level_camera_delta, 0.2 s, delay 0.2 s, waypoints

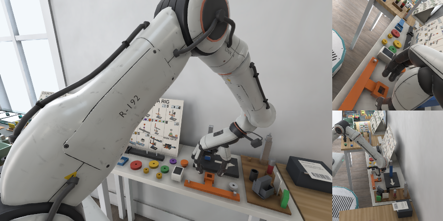R 187 427 508, 1 100 1, -94 0 34, 53, tips 21 29 177, 34 104 178, 9 103 178, -14 57 94, -30 56 84. Camera 481, 0 31 95, 100 -1 0

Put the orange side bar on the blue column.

R500524502t500500500i500500500r500501499l500500500
